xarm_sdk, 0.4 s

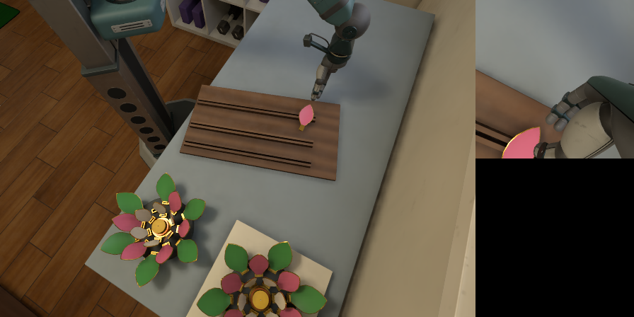R 565 -340 79, -36 -48 -80, 48 64 -60, 28, tips 15 26 124, 21 68 125, 4 69 125. Base. Camera 256 -769 710, 4 39 -92, 98 -19 -4
arm.set_servo_cartesian([564.5, -340.4, 78.7, -143.0, -0.1, 142.8])
arm.set_gripper_position(245)
arm.move_thumb(15.4, 25.5, 124.5)
arm.move_index(20.8, 67.8, 125.5)
arm.move_middle(4.3, 68.6, 125.2)
base.move(0.0, 0.0, 0.0)

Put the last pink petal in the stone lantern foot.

arm.set_servo_cartesian([557.8, -343.3, 48.5, -143.0, 0.0, 145.1])
arm.set_gripper_position(244)
arm.move_thumb(15.4, 25.4, 124.6)
arm.move_index(20.8, 68.5, 125.5)
arm.move_middle(4.3, 68.1, 125.3)
